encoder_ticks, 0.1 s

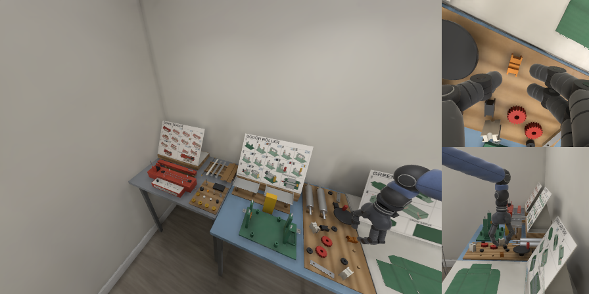R joints 93 54 -112 99 -71 -2 -68, 735 -422 97, -1 -1 -100, -93 -37 1, 36, tips 0 -30 176, 15 29 178, -15 28 178. Torso joints 795. Base. Camera 138 29 830, 75 35 -56, 42 -91 -1
3103,2667,776,3176,1239,2029,1277,36,0,-30,176,15,29,178,-15,28,178,795,0,0,2048

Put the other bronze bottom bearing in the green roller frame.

3092,2671,785,3175,1243,2022,1391,36,0,-30,176,15,28,178,-15,29,178,794,0,0,2048
